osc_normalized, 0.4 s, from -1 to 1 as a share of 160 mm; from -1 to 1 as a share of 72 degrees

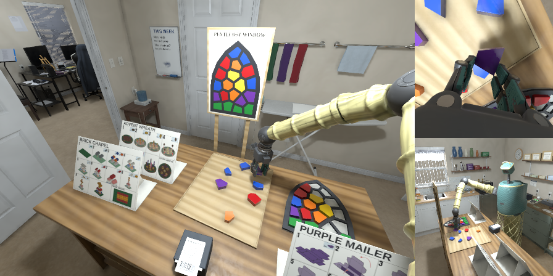R 811 -283 967, 1 1 -100, 15 -99 0, 46. Base. Head 0 33. Camera 139 -1 1626, 83 0 -55, 0 -100 0

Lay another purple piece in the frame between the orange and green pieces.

[-0.383, -0.422, -0.002, 0.001, -0.001, 0.445, 0.38, 0.000, 0.000, 0.000, 0.000, 0.000]
